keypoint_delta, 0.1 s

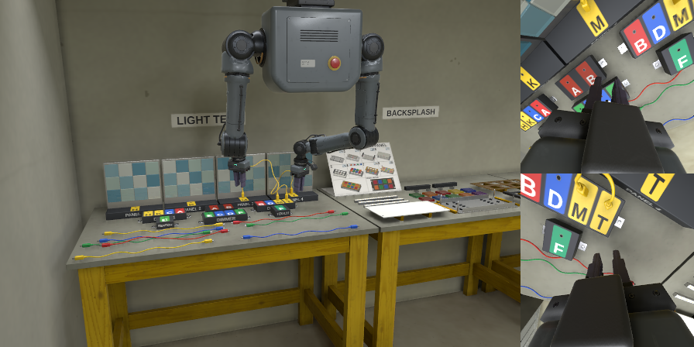R 181 487 1854, -7 100 7, 63 -1 78, 22. L -103 447 1813, 2 98 18, 86 7 -51, 22. Base. Camera 595, 0 21 98, 100 2 0

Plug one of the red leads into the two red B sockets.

R509508506539500470527500478 L510502482479504465486504475 B500500500
